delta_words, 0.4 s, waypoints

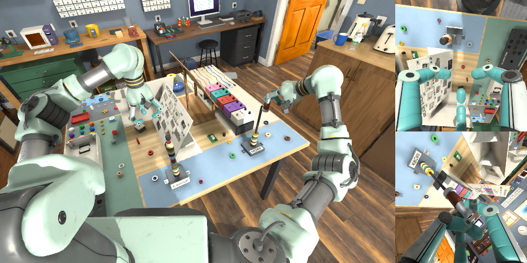R 284 475 660, -42 71 57, -41 -71 58, 25, tips 0 28 102, 15 7 149, -16 7 149. L -226 463 561, 0 100 0, -49 0 -87, 42, tips 0 29 132, 25 -15 133, -25 -15 132. Base. Camera 857, -4 70 71, 100 5 0

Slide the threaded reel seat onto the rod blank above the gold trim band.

R up 10 away 46 cw 5 tipright 1 close 15t500500500i494499498m506499498 L right 0 tipaway 0t500499499i501500500m500500500 B500501500
